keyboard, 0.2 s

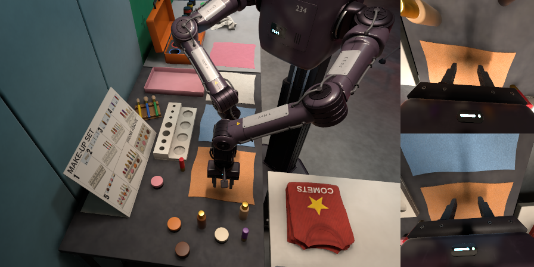R 83 911 737, 0 100 0, 99 0 -13, 50. L 57 913 564, 0 100 1, -99 0 12, 50. Base. Camera 963, -2 74 67, 100 3 0

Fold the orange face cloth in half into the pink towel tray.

R> a2 f13 s1 L> a2 f12 s1
